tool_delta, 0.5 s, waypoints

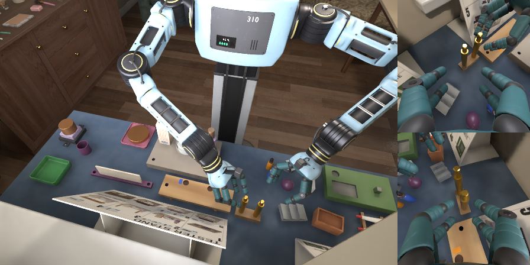R 116 686 304, 55 76 -34, -53 0 -85, 32, tips 19 -24 131, 19 25 131, -19 24 131, -19 -24 131. L 250 656 312, -54 77 -34, -53 0 85, 60, tips 18 38 131, 19 -38 131, -19 -38 131, -19 38 131. Base. Camera 792, 0 77 63, 100 0 0

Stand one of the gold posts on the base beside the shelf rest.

R503500513500500500482t500510500i500491500m500489500r500511500 L500500500500500500501i500500500m500500500r500500500 B500500500
